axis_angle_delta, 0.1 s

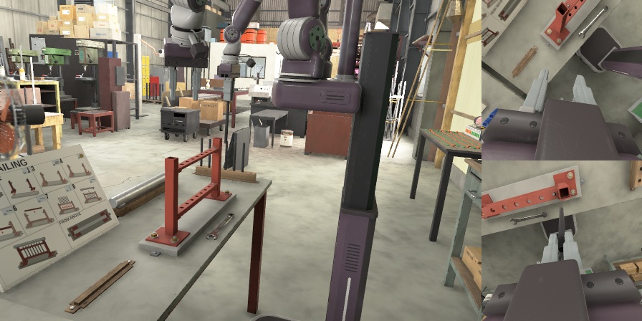R 358 -97 435, 2 -2 -100, -5 -100 2, 11. L 296 404 472, 18 -30 -94, -85 -52 0, 42. Base. Camera -86 1177 527, 28 -93 -24, -95 -30 5

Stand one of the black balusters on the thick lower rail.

right position: 2.2 4.0 1.1; rotation: 0.25 0.04 0.97 2.6; gripper: 0.0
left position: 0.0 0.1 0.0
base: 0.0 0.0 0.0
